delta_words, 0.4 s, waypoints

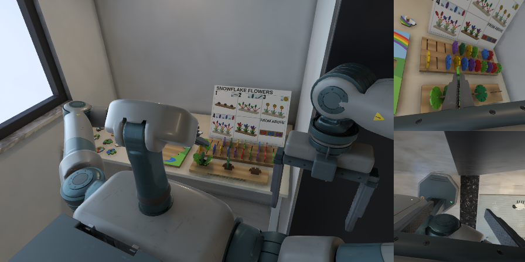R 205 423 346, 0 100 0, 90 0 -44, 128. L 3 711 994, 61 67 41, 79 -56 -25, 3. Base. Camera 845, -3 54 84, 100 5 0

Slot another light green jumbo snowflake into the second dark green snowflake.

R right 1 tipaway 0 L right 33 down 30 near 47 tipnear 3 tipright 10 close 3 B500500500
